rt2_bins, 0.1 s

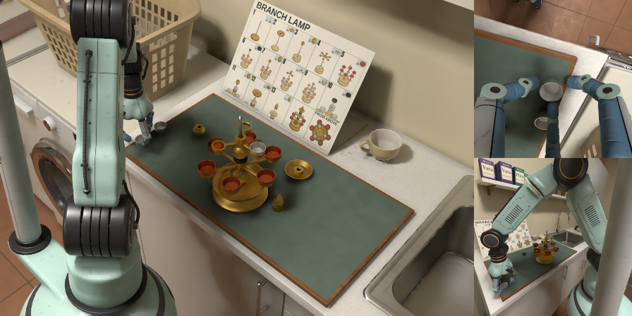R 306 318 44, -1 -1 -100, 26 97 -1, 45, tips 0 -31 146, 26 15 147, -26 15 146. Base. Camera -315 -627 1014, 53 49 -69, 68 -73 0

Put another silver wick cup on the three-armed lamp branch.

0 128 128 127 128 128 128 205 128 126 128 130 129 128 126 129 128 128 128 128
